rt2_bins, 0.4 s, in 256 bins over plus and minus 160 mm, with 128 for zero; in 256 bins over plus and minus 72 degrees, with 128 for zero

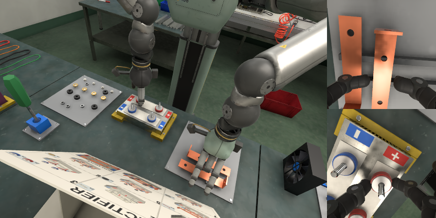R 482 -47 63, -1 0 -100, -82 -57 1, 27, tips 0 -23 145, 23 78 145, 0 22 147, -23 85 143. L 584 268 36, 0 -1 -100, -100 -1 0, 30, tips 0 25 129, 23 -102 129, 0 -22 131, -23 -103 129. Base. Camera 903 200 517, -66 -23 -72, -44 89 12

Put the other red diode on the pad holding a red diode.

0 128 128 128 128 128 128 193 128 125 129 128 128 128 128 133 129 128 128 129 128 128 128 128 128 128 195 128 128 128 128 128 128 128 128 128 128 128 128 128 128 128
